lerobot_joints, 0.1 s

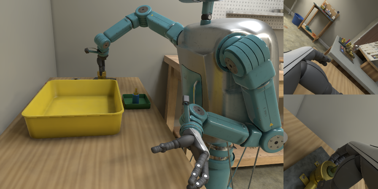R joints -33 126 21 95 79 -77 127, 515 -528 73, 0 0 -100, -7 -100 0, 45, tips 16 16 124, 21 76 125, 3 76 125. L joints -19 -1 -6 144 105 74 -22, 362 400 78, 88 46 -13, 47 -87 17, 96, tips 15 12 123, 21 -106 124, 4 -106 125. Torso joints 167. Base. Camera 522 797 390, -19 -93 -33, -98 18 4
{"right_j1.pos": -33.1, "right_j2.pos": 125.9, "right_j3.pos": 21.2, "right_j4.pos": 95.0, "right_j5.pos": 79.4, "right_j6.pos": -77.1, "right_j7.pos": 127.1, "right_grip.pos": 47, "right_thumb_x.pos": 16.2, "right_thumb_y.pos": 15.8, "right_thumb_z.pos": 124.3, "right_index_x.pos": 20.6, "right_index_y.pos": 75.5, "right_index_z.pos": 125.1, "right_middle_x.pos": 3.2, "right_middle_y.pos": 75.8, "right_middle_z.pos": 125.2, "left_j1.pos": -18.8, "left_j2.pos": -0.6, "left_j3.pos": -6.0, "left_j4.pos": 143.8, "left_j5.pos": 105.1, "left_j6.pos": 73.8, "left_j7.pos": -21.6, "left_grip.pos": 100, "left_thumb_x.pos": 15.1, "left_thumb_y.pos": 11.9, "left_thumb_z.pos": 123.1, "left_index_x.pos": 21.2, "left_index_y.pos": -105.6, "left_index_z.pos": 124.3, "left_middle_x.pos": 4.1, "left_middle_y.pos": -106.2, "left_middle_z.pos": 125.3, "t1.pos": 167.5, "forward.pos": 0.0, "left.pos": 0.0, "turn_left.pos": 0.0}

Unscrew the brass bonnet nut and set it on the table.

{"right_j1.pos": -22.1, "right_j2.pos": 116.0, "right_j3.pos": 14.5, "right_j4.pos": 105.0, "right_j5.pos": 64.5, "right_j6.pos": -66.7, "right_j7.pos": 107.5, "right_grip.pos": 31, "right_thumb_x.pos": 17.5, "right_thumb_y.pos": 41.4, "right_thumb_z.pos": 118.3, "right_index_x.pos": 20.2, "right_index_y.pos": 59.0, "right_index_z.pos": 121.3, "right_middle_x.pos": 4.4, "right_middle_y.pos": 65.6, "right_middle_z.pos": 122.4, "left_j1.pos": -18.8, "left_j2.pos": -0.6, "left_j3.pos": -6.0, "left_j4.pos": 143.9, "left_j5.pos": 105.1, "left_j6.pos": 73.9, "left_j7.pos": -21.6, "left_grip.pos": 100, "left_thumb_x.pos": 15.1, "left_thumb_y.pos": 11.9, "left_thumb_z.pos": 123.1, "left_index_x.pos": 21.2, "left_index_y.pos": -105.6, "left_index_z.pos": 124.3, "left_middle_x.pos": 4.1, "left_middle_y.pos": -106.1, "left_middle_z.pos": 125.3, "t1.pos": 167.5, "forward.pos": -0.1, "left.pos": 0.1, "turn_left.pos": 0.0}
